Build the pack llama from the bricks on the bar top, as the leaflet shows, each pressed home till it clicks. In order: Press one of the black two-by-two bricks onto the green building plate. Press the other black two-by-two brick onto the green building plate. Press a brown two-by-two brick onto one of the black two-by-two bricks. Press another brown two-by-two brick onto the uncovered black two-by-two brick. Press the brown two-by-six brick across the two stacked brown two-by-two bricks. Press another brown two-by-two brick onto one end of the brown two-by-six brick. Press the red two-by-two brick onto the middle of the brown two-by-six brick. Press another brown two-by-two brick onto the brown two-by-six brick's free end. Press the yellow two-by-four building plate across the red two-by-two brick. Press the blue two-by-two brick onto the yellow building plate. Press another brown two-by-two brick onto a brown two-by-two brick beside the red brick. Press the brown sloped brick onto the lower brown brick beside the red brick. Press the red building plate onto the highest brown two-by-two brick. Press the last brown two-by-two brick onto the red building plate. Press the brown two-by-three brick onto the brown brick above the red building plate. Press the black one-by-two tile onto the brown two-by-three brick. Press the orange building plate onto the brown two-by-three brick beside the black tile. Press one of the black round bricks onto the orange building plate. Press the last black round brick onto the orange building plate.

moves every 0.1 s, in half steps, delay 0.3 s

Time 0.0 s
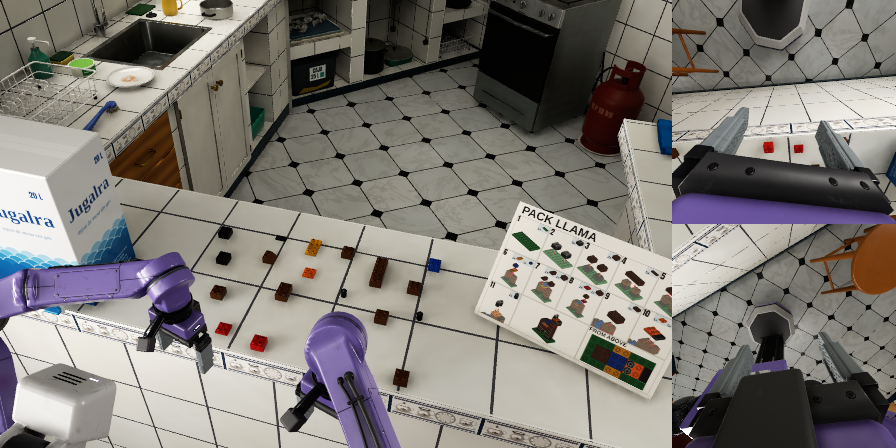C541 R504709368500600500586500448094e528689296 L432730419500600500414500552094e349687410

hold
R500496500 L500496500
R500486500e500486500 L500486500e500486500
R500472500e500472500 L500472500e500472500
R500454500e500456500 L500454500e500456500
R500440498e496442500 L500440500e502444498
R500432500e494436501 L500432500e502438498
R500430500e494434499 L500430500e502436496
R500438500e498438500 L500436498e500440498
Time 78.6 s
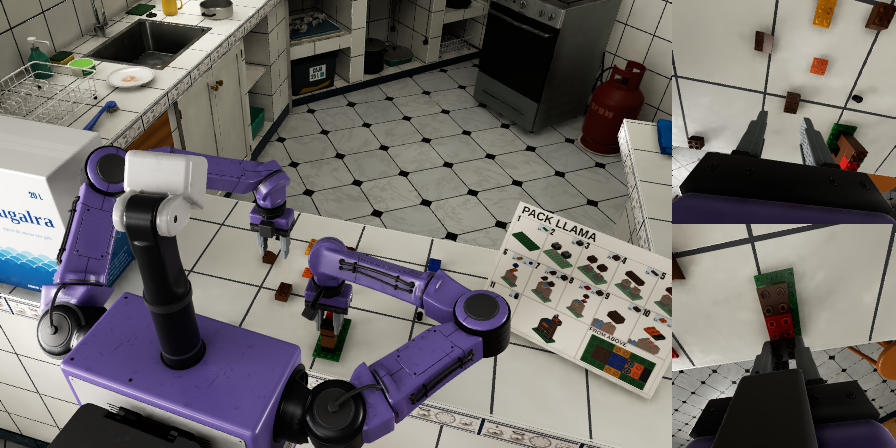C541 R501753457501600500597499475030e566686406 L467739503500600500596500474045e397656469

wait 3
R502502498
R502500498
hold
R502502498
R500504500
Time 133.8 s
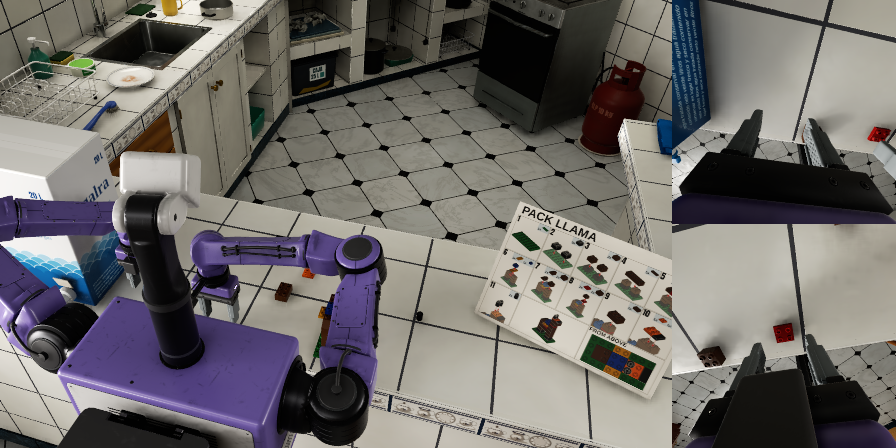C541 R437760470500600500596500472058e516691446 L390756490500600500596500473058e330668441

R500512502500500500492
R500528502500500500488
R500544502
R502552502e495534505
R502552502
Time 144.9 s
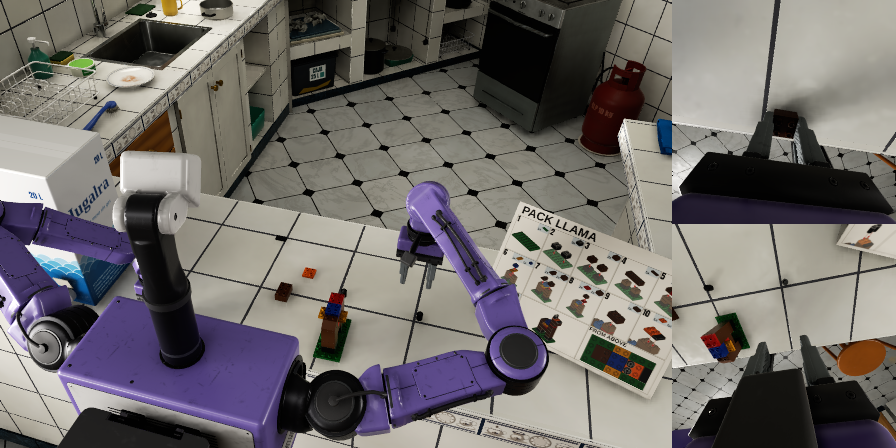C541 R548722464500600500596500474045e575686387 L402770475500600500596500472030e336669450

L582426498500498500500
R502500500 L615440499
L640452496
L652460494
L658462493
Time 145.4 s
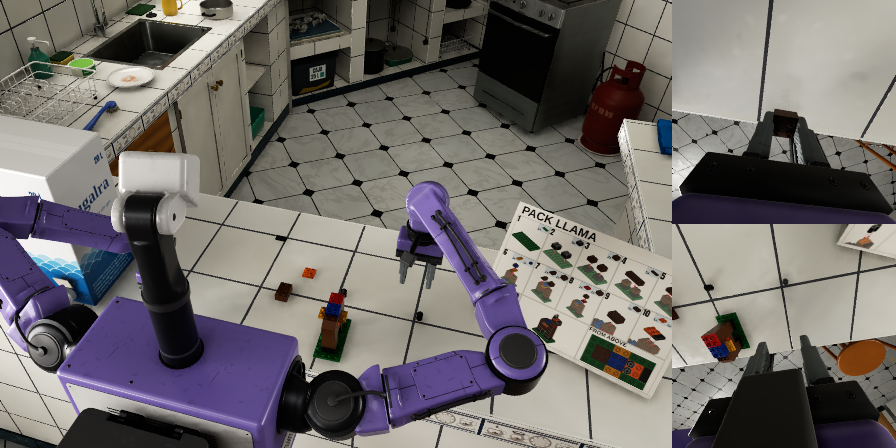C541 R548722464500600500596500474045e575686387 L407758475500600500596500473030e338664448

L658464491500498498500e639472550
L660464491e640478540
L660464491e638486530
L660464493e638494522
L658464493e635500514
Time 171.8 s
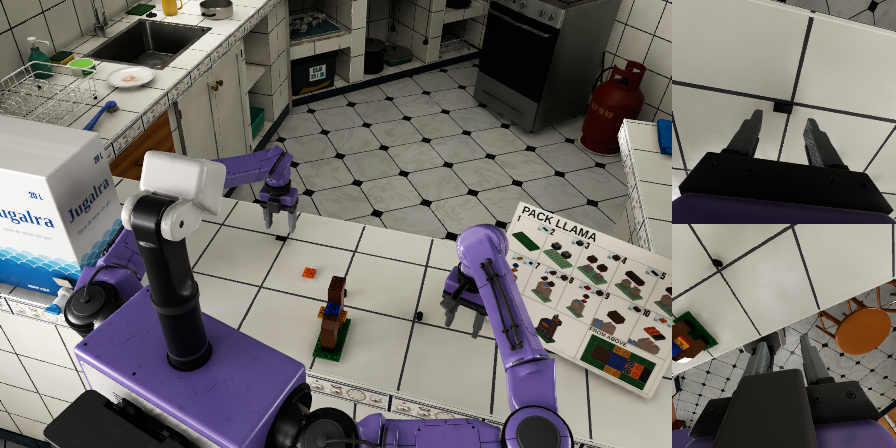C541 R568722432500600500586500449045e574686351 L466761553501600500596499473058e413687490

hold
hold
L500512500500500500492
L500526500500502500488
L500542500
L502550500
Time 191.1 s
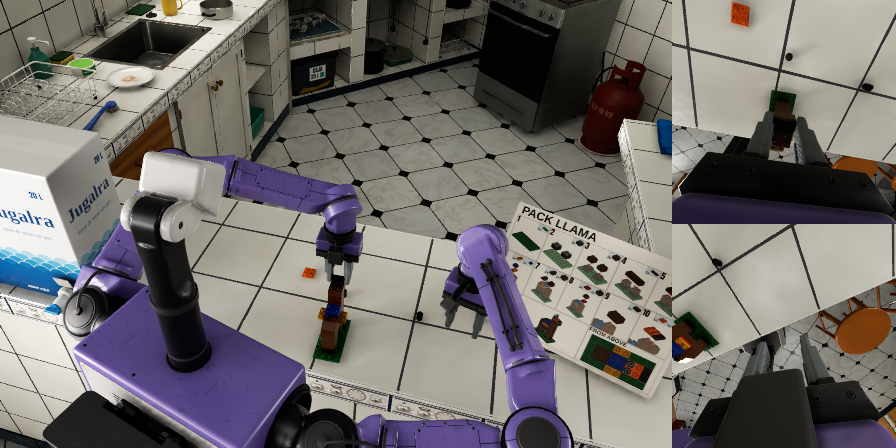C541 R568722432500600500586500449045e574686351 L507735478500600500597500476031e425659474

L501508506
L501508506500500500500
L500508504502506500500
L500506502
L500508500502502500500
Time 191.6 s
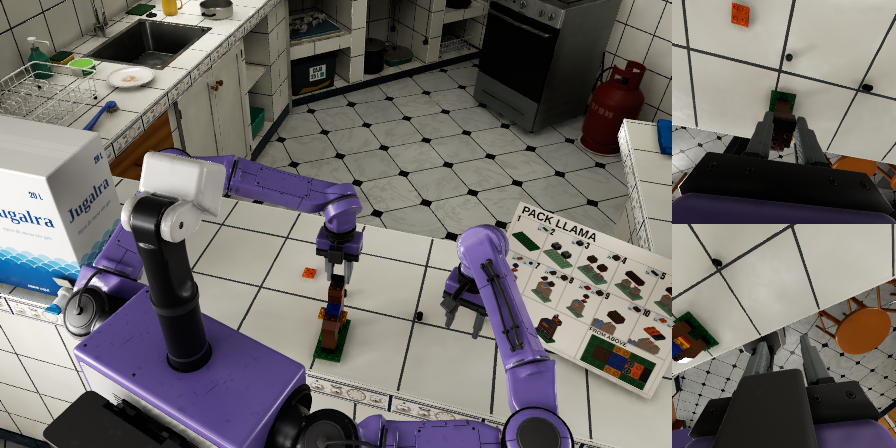C541 R568722432500600500586500449045e574686351 L507735478500600500597500477031e425660474

L502508500500496500500
hold
L504506500500498500500
L504508498500504500500
L502508498500506500500
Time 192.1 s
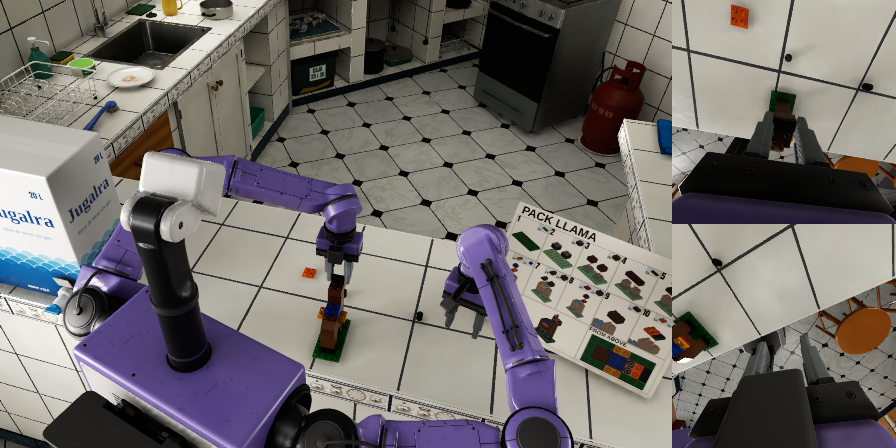C541 R568722432500600500586500449045e574686351 L507735478500600500597500476031e425660474

L502506498500502500500
L500506498500496500500
L498508498500494500500
L498506496500498500500
L498508496500504500500
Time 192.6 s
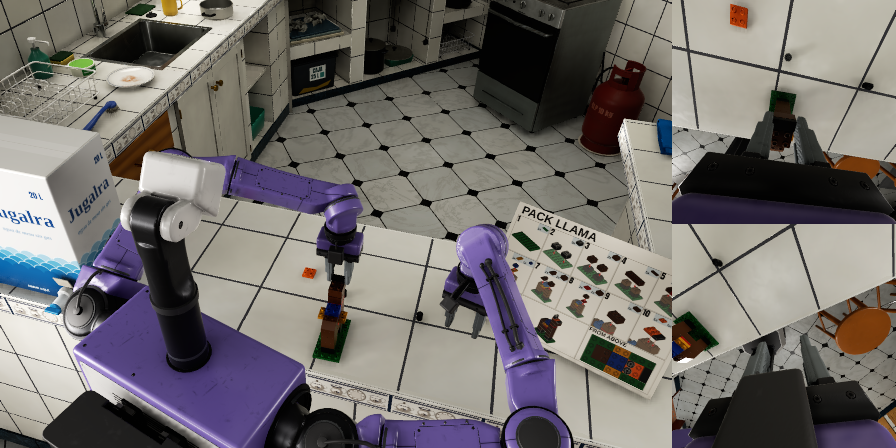C541 R568722432500600500586500449045e574686351 L507735478500600500597500475031e425660474

L496506496
L494506499
L494508501498498500500
L494508501500494500500
L494508503500496500500
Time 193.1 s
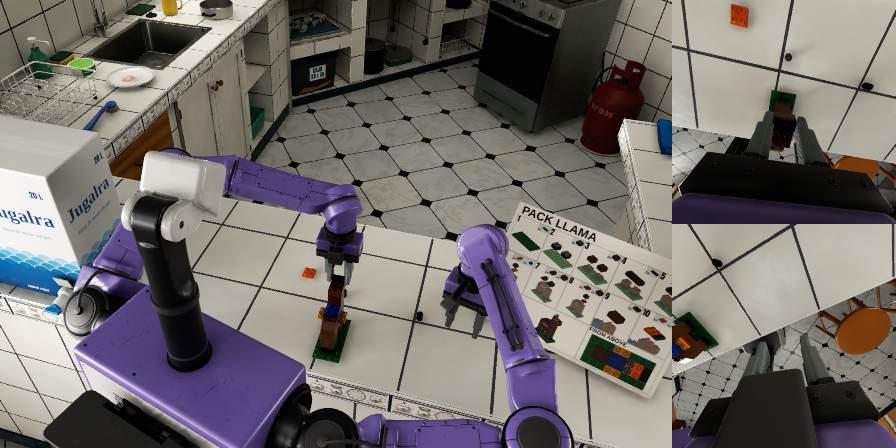C541 R568722432500600500586500449045e574686351 L507735478500600501597500475031e425659474

L496506504500502500500
L499508506500506500500
hold
L501506506500498502500
L503508506500494502500
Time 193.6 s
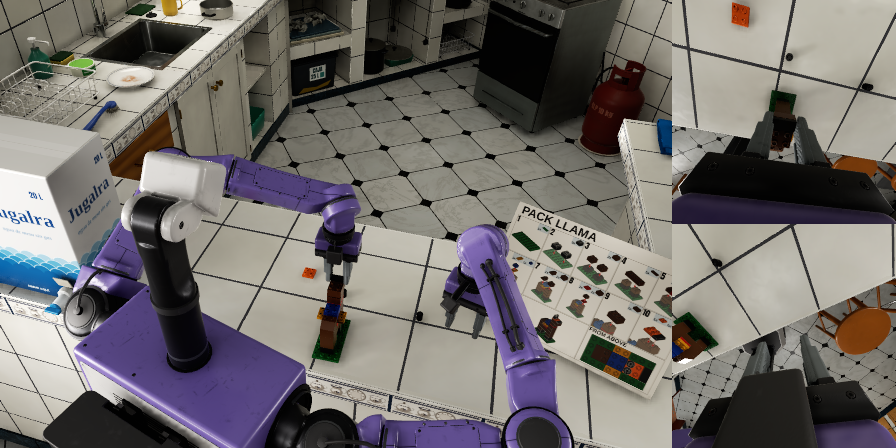C541 R568722432500600500586500449045e574686351 L506735478501600500597499476031e424659474

L503508508
L503508506500500500500
L502506502500506500500
hold
L504508500502502500500
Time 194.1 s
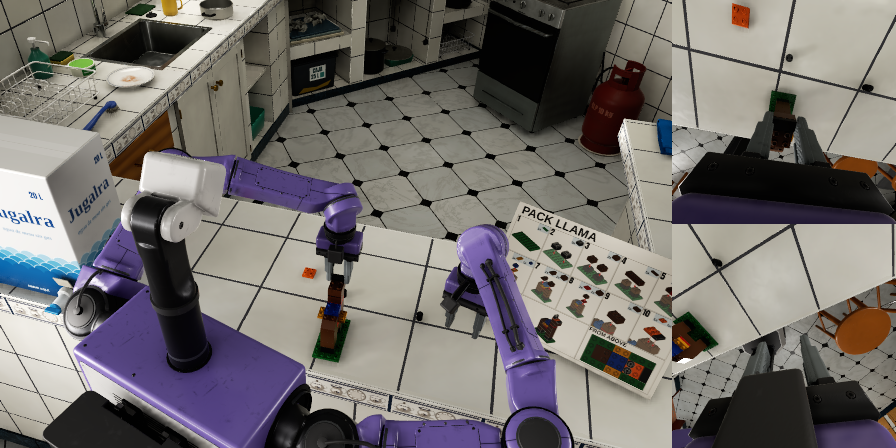C541 R568722432500600500586500449045e574686351 L507735479500600500597500477031e425660474

L504508498502496500500
L506508497500494500500
L506508497500498500500
L506508497500504498500
L504508498500506498500
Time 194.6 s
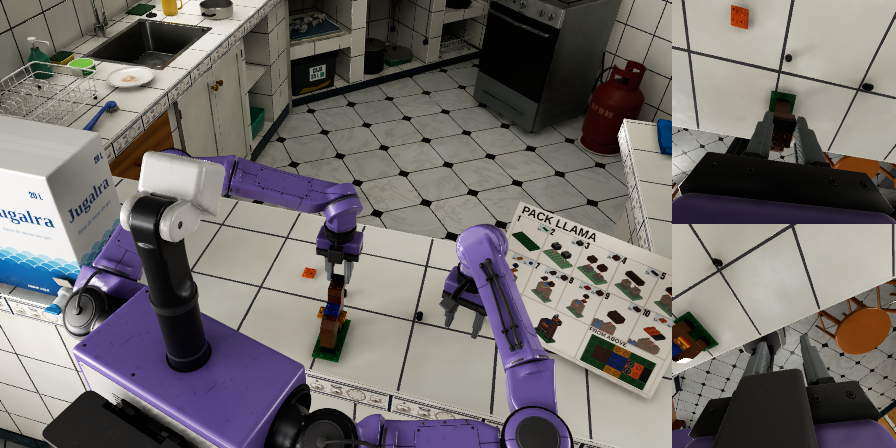C541 R568722432500600500586500449045e574686351 L507735478500600500597500476031e425660474

L504506500500502498500
L502506500500496498500
L500508498500494500500
L500508496500496500500
L498506496500502500500
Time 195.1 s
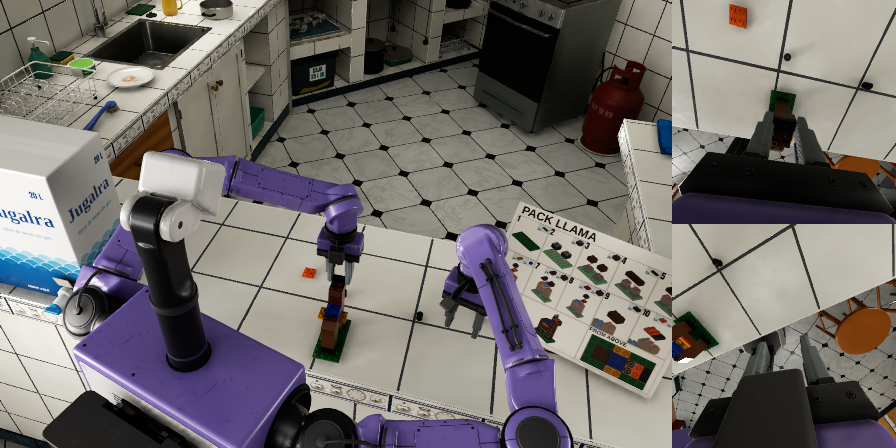C541 R568722432500600500586500449045e574686351 L507735478500600500597500475031e426660474

L498506498500506500500
L496508496
L494506497500500500500
L494506497500494500500
L492508499498494500500
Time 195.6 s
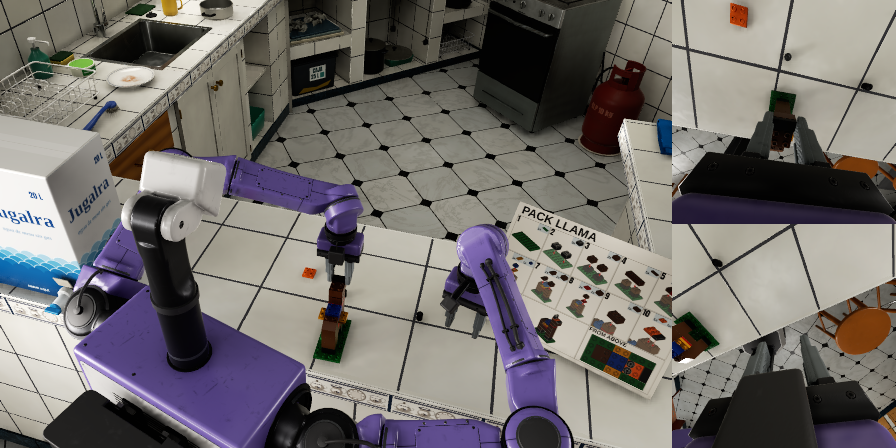C541 R568722432500600500586500449045e574686351 L507735478500600501597500475031e425660474

L492508501498500500500
L494508501498506500500
L496506502
L496508502500500502500
L495508507500494502500
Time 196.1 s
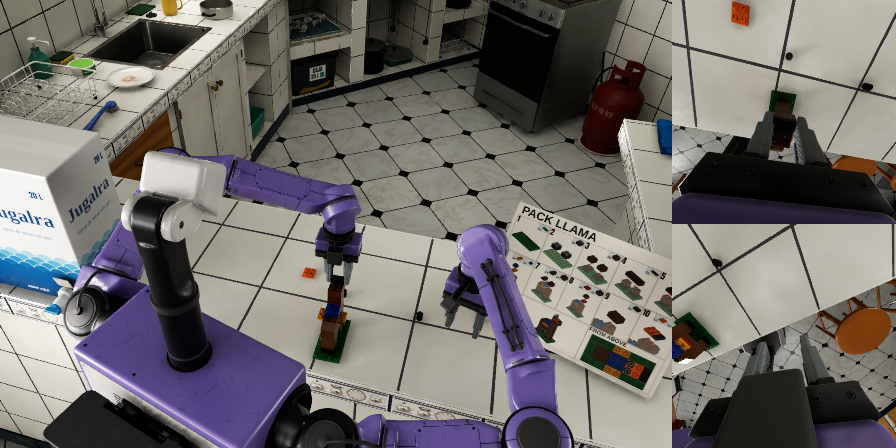C541 R568722432500600500586500449045e574686351 L506735478501600500597499477031e424659474

hold
L497508508500498502500
L499508510500506502500
hold
L499508508502502502500
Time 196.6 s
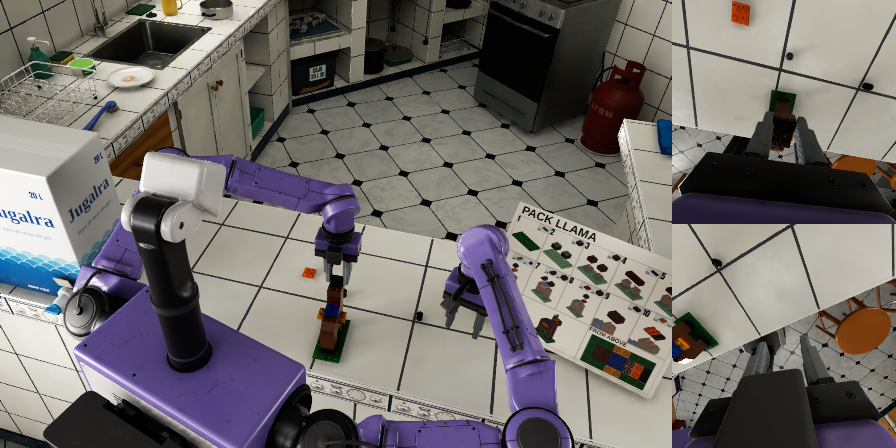C541 R568722432500600500586500449045e574686351 L506735478501600500597499477031e424660474

L499508506502496502500
L498508504
hold
hold
hold
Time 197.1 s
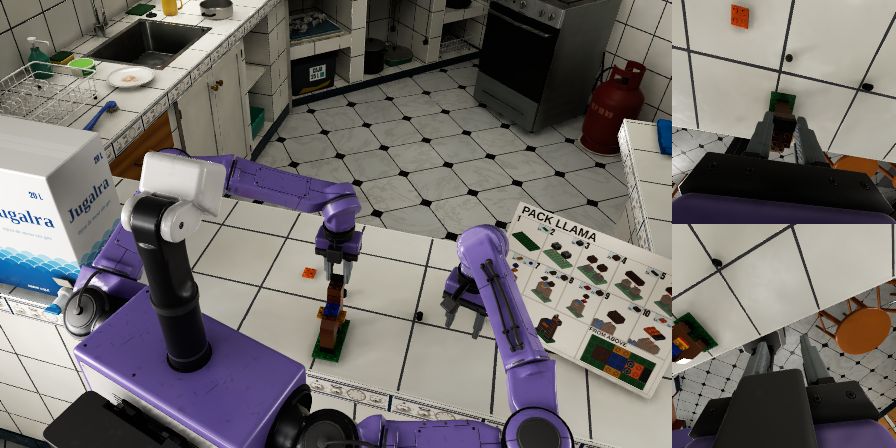C541 R568722432500600500586500449045e574686351 L506735479501600500597499476031e424660474

L498506500500500500500
L498506498500502500500
L498506496
L498506496
L498504496
L498504496
hold
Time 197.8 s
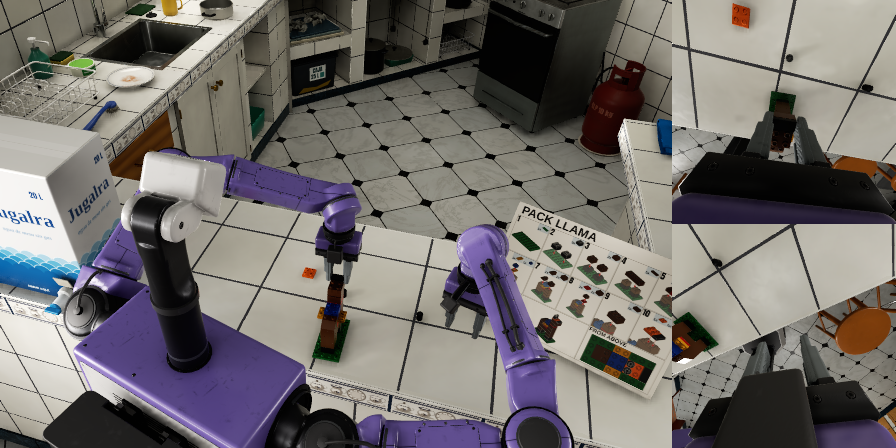C541 R568722432500600500586500449045e574686351 L506735478501600500597499477031e424660474

L498504498
hold
hold
L498502498
L498500500500500500513
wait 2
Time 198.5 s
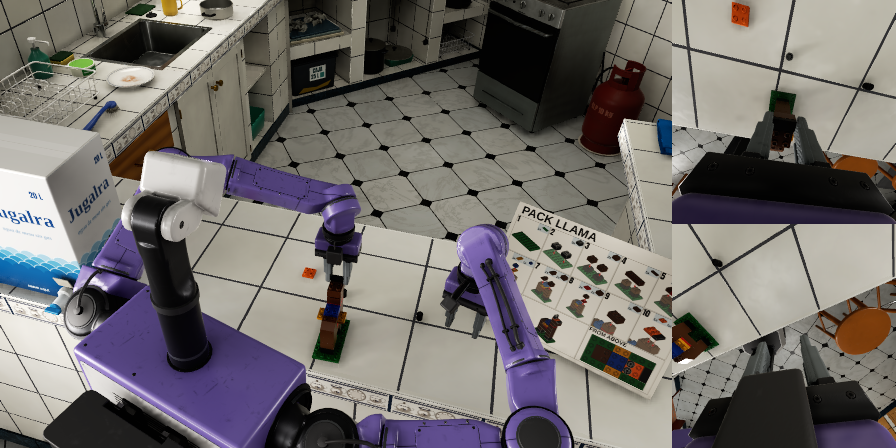C541 R568722432500600500586500449045e574686351 L506735478501600500597499476031e424660474

hold
L500496500
L500490500
L500484498
L497480492
L494482483500500500460
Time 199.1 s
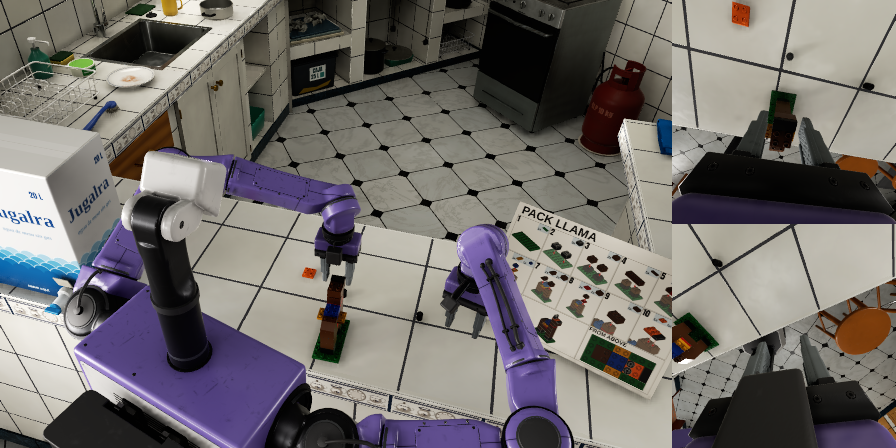C541 R568722432500600500586500449045e574686351 L506735478501600500597499476044e424660474

L493486473500500500460
L492492465500500500460
L492498465500500500486
L493500471
hold
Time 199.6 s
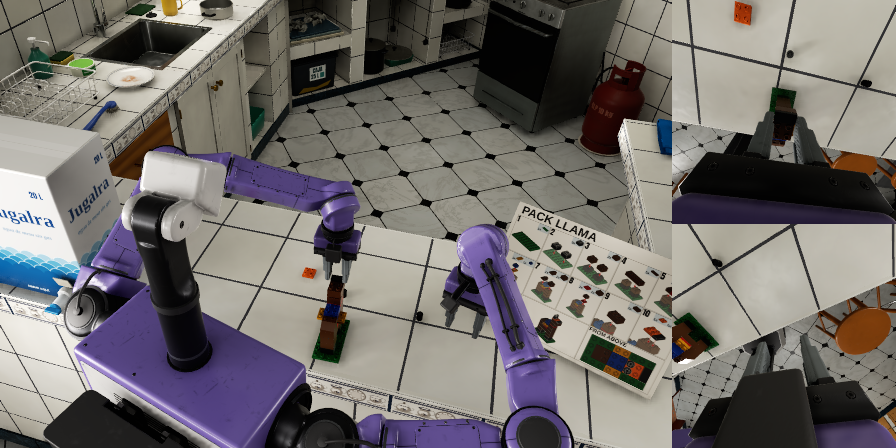C541 R568722432500600500586500449045e574686351 L505732476501600500597499476014e423658474

L497500490
hold
hold
hold
L500508498
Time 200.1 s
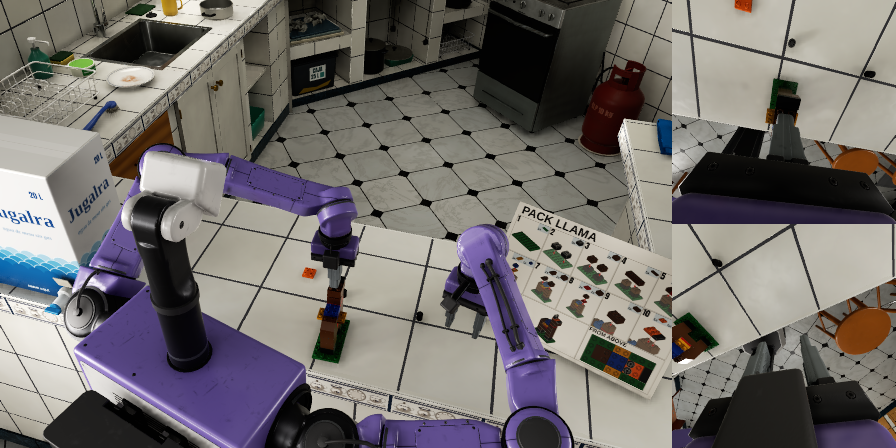C541 R568722432500600500586500449045e574686351 L504731471501600500597499476000e422657473

L502514498
L502518498
L502516500
L500516500
L500518500
L500520502
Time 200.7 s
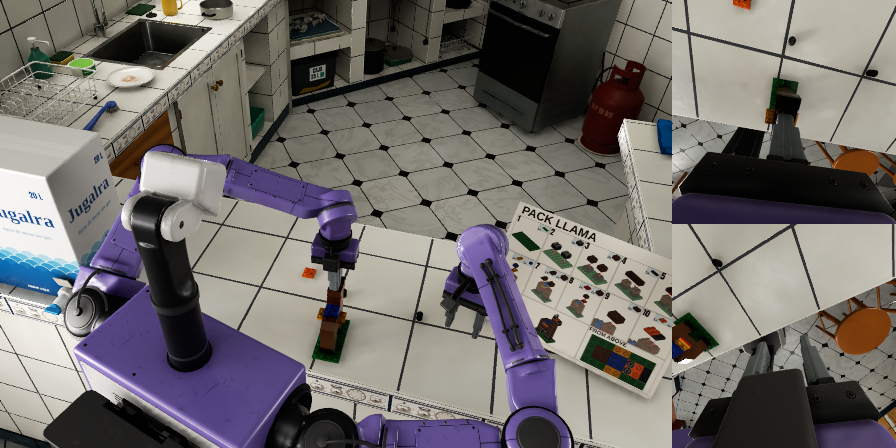C541 R568722432500600500586500449045e574686351 L504733470501600500597499476000e423657473

L500522504
hold
hold
L500514504
L500506504
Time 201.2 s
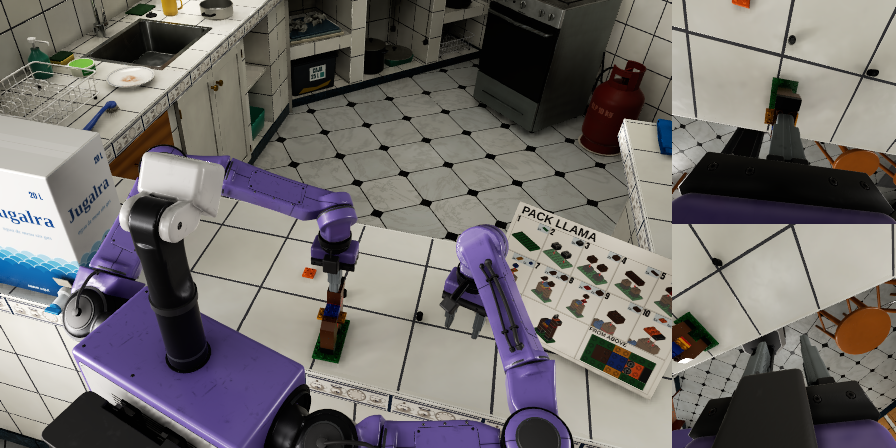C541 R568721432500600500586500449045e574686351 L504734470501600500597499476000e423658473

L500504502
hold
hold
hold
L500498504
L503492508
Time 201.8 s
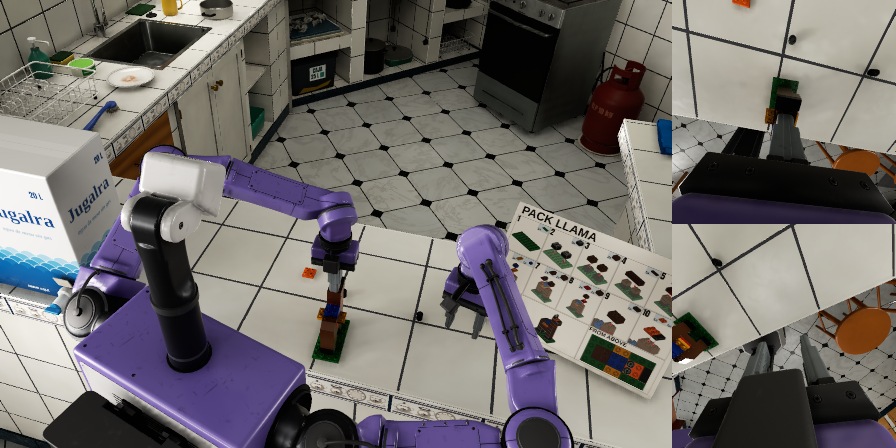C541 R568722432500600500586500449045e574687351 L504734470501600500597499476000e423658473

L504488514
L504486520
L505490524
L505496526
L504504520
L503510512
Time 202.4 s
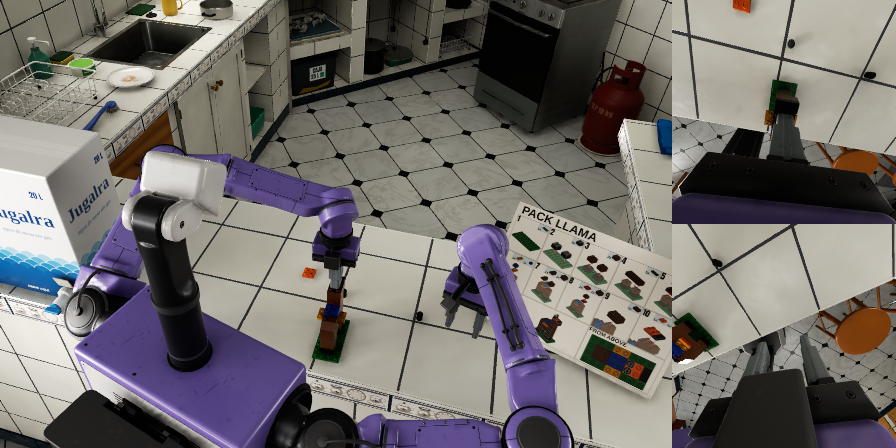C541 R568722432500600500586500449045e574686351 L505732472501600500597499476000e423657473

L502512504
L500512500
L500512500
hold
hold
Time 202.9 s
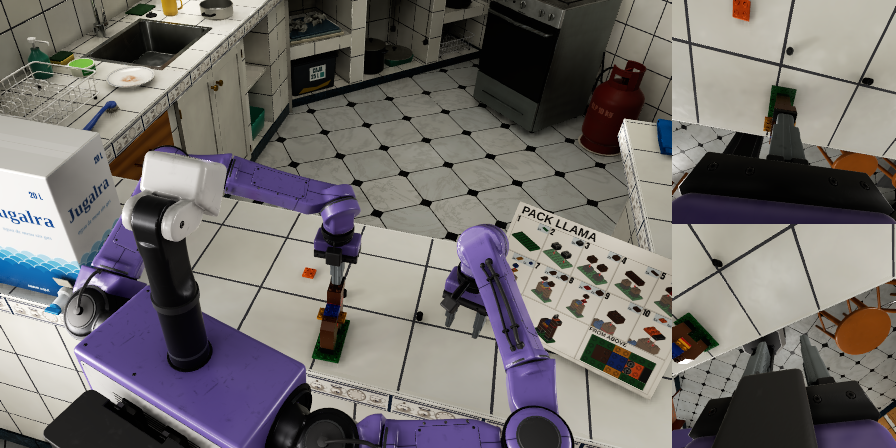C541 R568722432500600500586500449045e574686351 L506733475501600500597499476000e423658474

hold
L500506498
L500502498
hold
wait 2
L496484504
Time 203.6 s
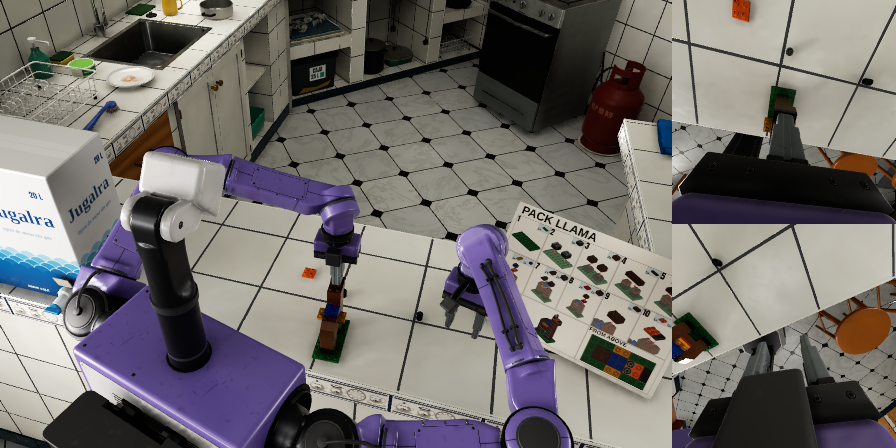C541 R568722432500600500586500449045e574686351 L506733475501600501597499476000e424659474

L493470511498502502540
L487462528500502500540
L483468540500502500540
L478484549500500500531
L476500555
L470526570500500502500
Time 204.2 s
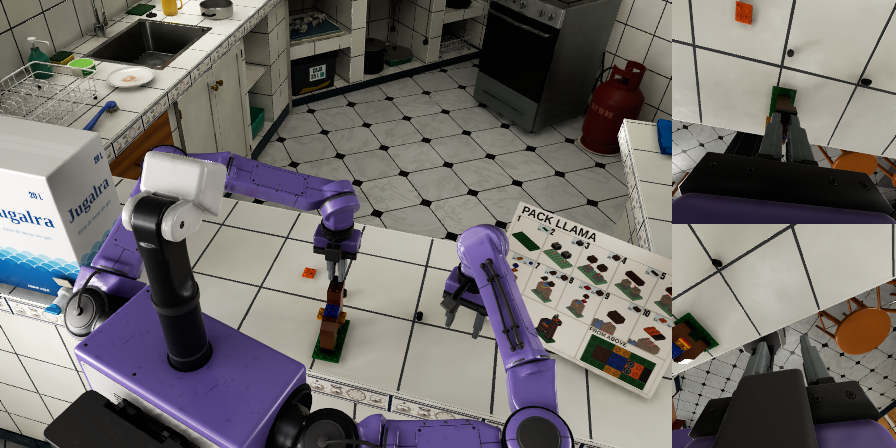C541 R568722432500600500586500449045e574686351 L505731476501600500597500476012e423658474

L466550585500502502500
L461572595
L457588600500504500500
L455598600e484548536
L455602600
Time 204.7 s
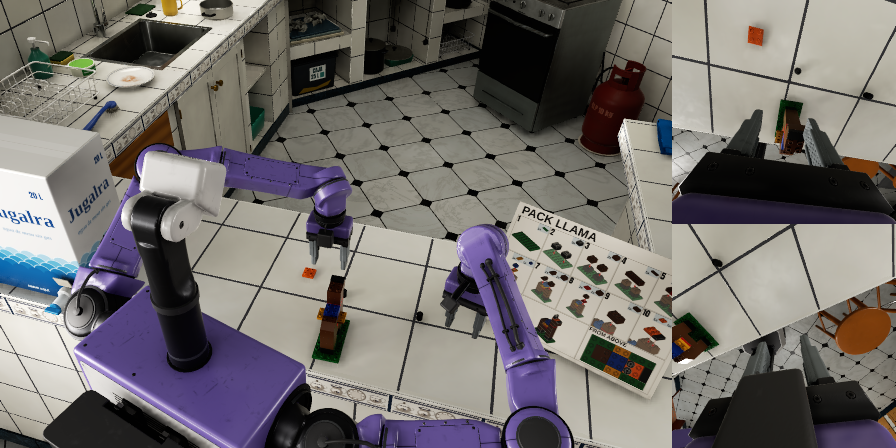C541 R568722432500600500586500449045e574686351 L500731487500600500597500475058e419659476

L457602598500502502500
L461596593
L465582579
L473564562502502500500
L482540538
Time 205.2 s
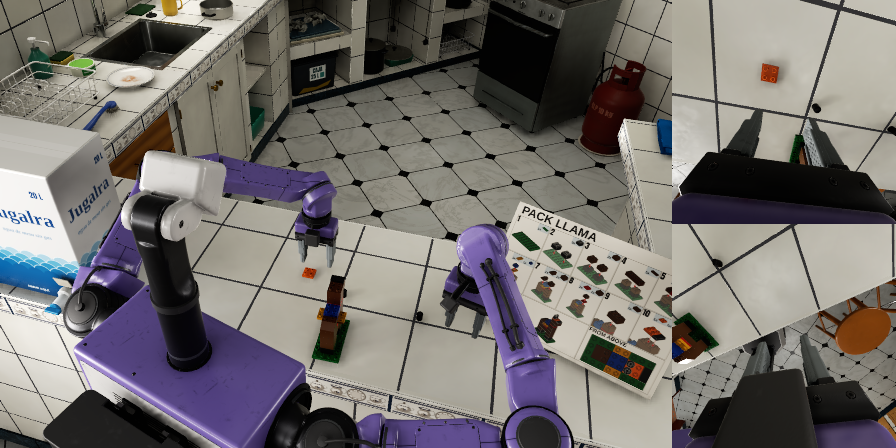C541 R568722432500600500586500449045e574686351 L493748506500600500596500474058e416668483

hold
hold
hold
hold
hold
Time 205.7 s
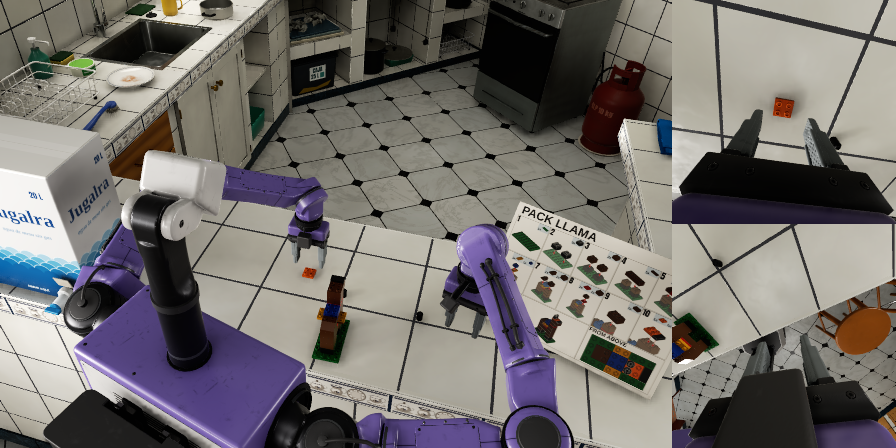C541 R568722432500600500586500449045e574686351 L488760518500600500596500472058e416676487

L500514500500500500492
L498526500500500500488
L498544500
L498552502
L500552502
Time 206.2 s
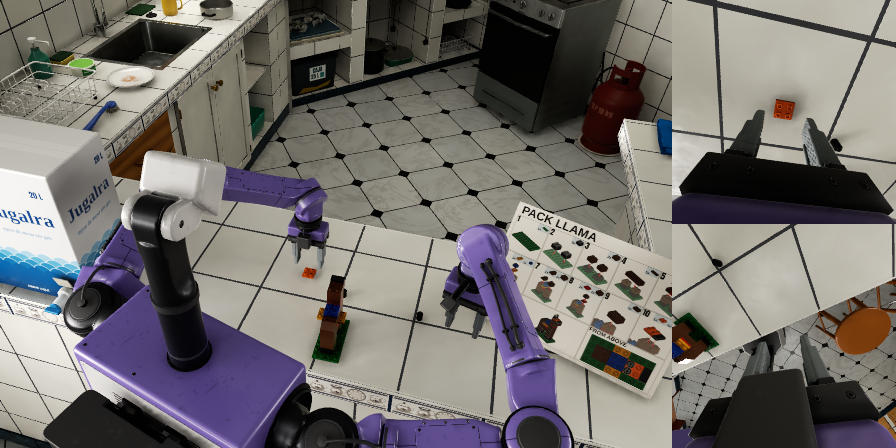C541 R568722432500600500586500449045e574686351 L488761518500600500596500472046e416676487

L500544500
L500530500
hold
hold
L500502500500500500460
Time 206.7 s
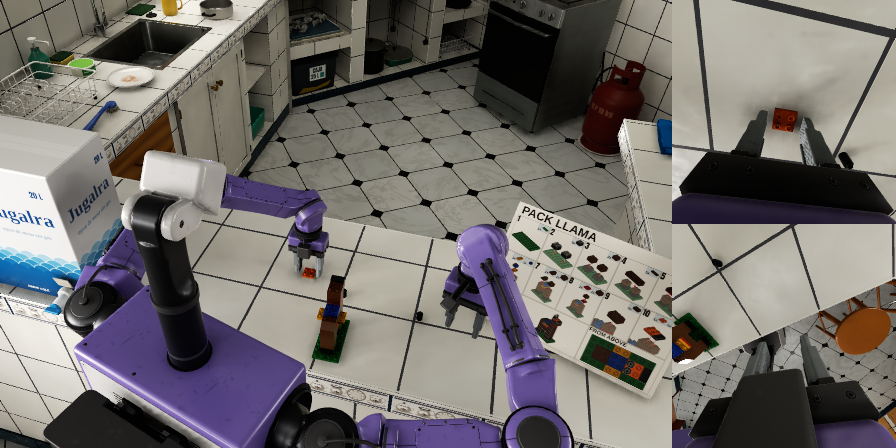C541 R568722432500600500586500449045e574686351 L487770518499600500596501472046e417681488

L500500500500500500460
L500500500500500500462
hold
hold
hold
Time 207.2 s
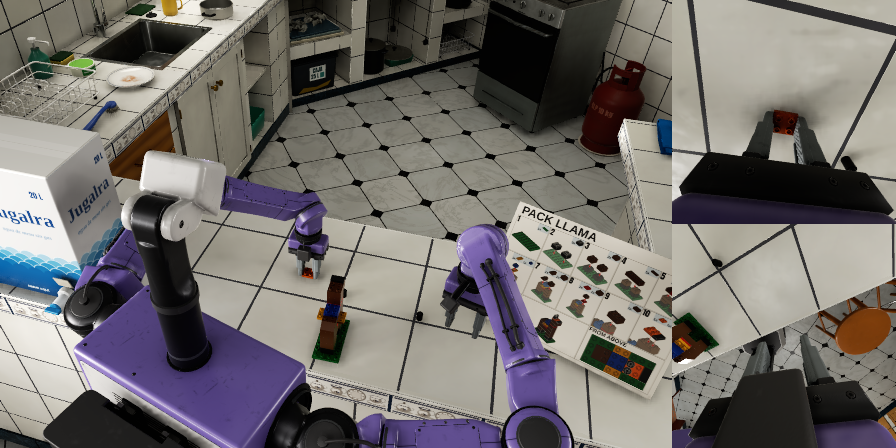C541 R568722432500600500586500449045e574686351 L487771518499600500596501472030e417682488

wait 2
L500478500
L500454498
L504418485
L509394471
L518380448500498500500
L524376431
L528378416498496500500
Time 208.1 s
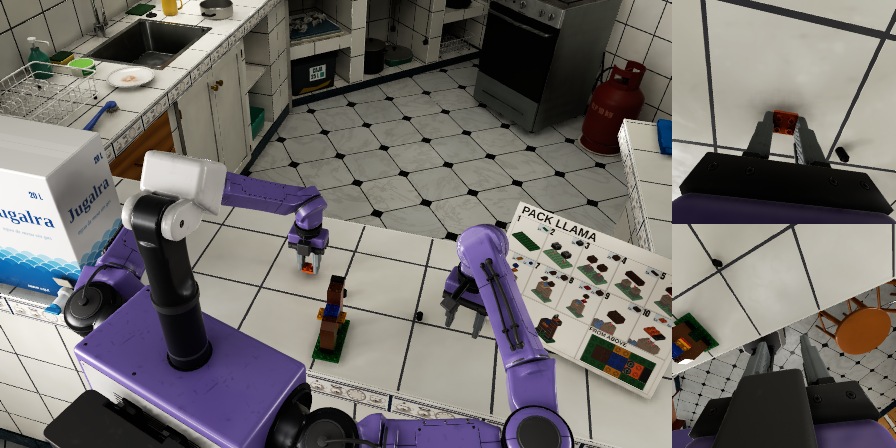C541 R568722432500600500586500449045e574686351 L488765517500600500596500472030e416679487

L532380410
L533386405e509432459
L534392399498498502500e513436456
L538408393e519444455
L537428389500496500500
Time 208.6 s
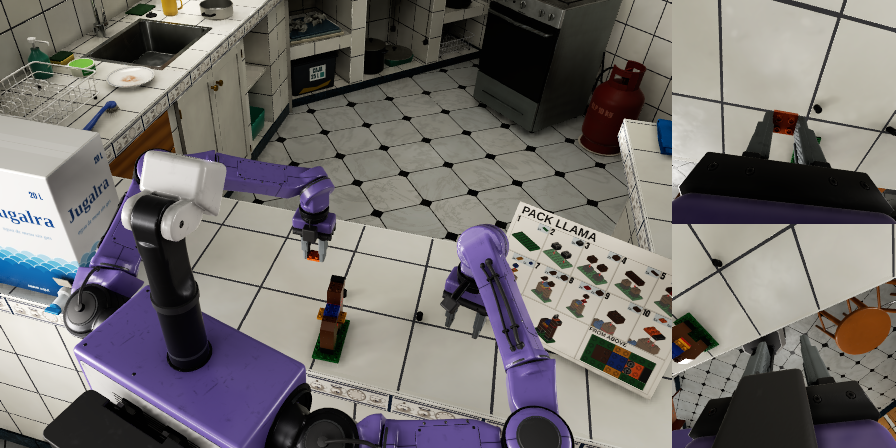C541 R568722432500600500586500449045e574686351 L493742504500600500597500474030e414667483

L533454405
L527476422
L524492433
L524500433
L524508433
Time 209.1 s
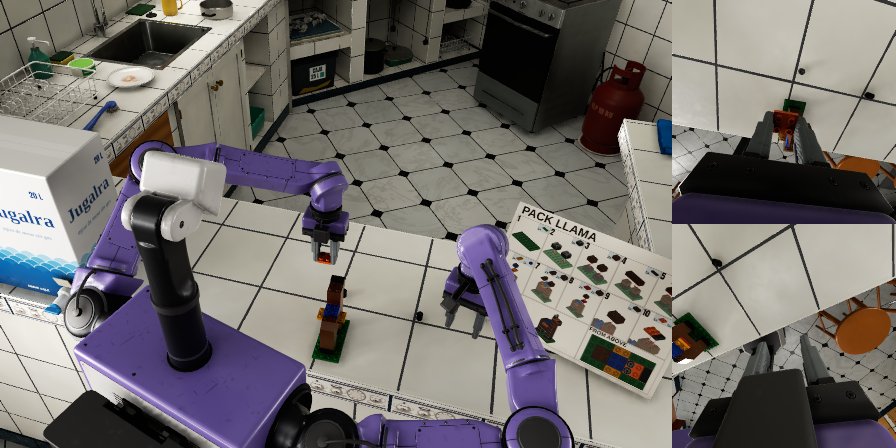C541 R568722432500600500586500449045e574686351 L499727485500600500597500476030e417656475

L521514437
L515514456498498500500
hold
hold
L500502498500500500500
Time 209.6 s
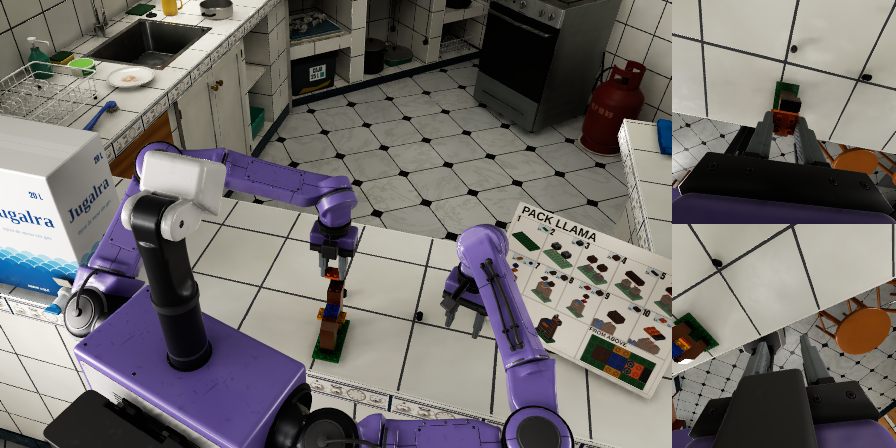C541 R568722432500600500586500449045e574686351 L504727473500600500597500476030e421655472

hold
hold
L500508502
L500516504
L498524504
